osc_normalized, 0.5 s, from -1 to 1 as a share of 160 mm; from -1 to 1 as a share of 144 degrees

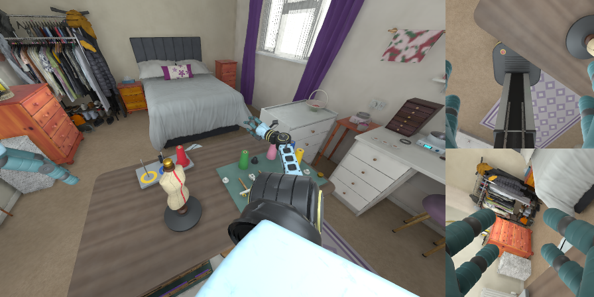R 331 -763 209, 91 -42 -5, -23 -39 -89, 40, tips 19 -28 131, 19 28 131, -19 28 131, -19 -28 131. L 452 -15 404, 0 0 -100, 0 -100 0, 112, tips 19 66 131, 19 -66 131, -19 -66 131, -19 66 131. Base. Head -60 39. Camera 106 -66 623, 38 -67 -64, -87 -50 1

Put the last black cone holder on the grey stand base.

[-0.229, 0.167, 0.064, -0.171, 0.156, 0.108, 0.28, 0.000, 0.000, 0.000, 0.000, 0.000, 0.000, 0.000, 0.000, 0.000, 0.000, 0.000, 0.000, 0.000, 0.000, 0.000, 0.000, 0.000, 0.000, -1.00, 0.000, 0.000, 0.000, 0.000, 0.000, 0.000, 0.000, 0.000, 0.000, 0.000, 0.000, 0.000, 0.000, 0.000, 0.000, 0.000, 0.000]
